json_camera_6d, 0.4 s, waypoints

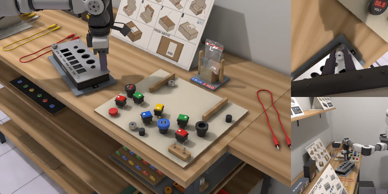R -140 -108 1268, 3 80 60, 7 60 -80, 21. Base. Camera 736, -4 -80 -60
{"arm": {"position": [-0.140, -0.108, 1.268], "rotation": [0.997, -0.062, 0.038, 0.067, 0.599, -0.798], "gripper": 0.021}, "base": [0.000, 0.000, 0.000]}

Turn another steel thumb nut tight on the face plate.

{"arm": {"position": [-0.140, -0.107, 1.268], "rotation": [0.998, -0.058, 0.033, 0.062, 0.599, -0.798], "gripper": 0.037}, "base": [0.000, 0.000, 0.000]}
